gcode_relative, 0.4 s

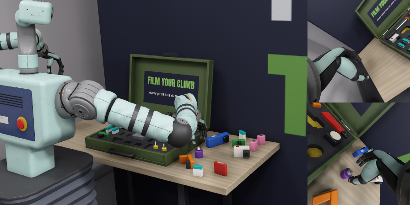R 533 -341 73, 0 0 -100, 100 0 0, 47, tips 12 10 104, 18 69 105, 3 69 105. L 415 312 311, 0 0 -100, -100 0 0, 44, tips 13 -11 105, 18 -68 106, 3 -68 106. Base. Camera -1005 -1298 780, 76 58 -29, 59 -81 -6

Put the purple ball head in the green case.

T1 G91 G1 X-1.1 Y-1.5 Z-2.7
T2 G91 G1 X0.3 Y0.1 Z-0.1 A0.0 B0.0 C0.0 S44.4
